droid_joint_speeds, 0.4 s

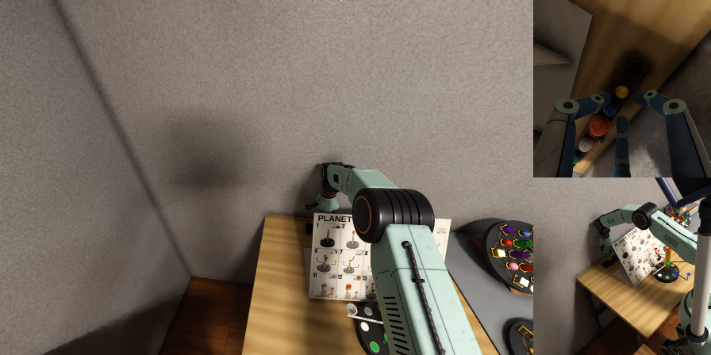R joints -5 55 57 -4 62 6, 640 44 74, -1 -5 -100, 100 1 -1, 38, tips 0 -27 147, 24 14 147, -24 14 147. Torso joints 288. Base. Camera 58 221 733, 79 10 -61, 12 -99 0

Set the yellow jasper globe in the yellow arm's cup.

[0.00, 0.00, 0.00, 0.00, 0.00, 0.01, 0.85, 0.000, 0.022, -0.007, -0.026, -0.015, -0.010, 0.027, -0.015, -0.010, 0.000, 0.000, 0.000, 0.000]
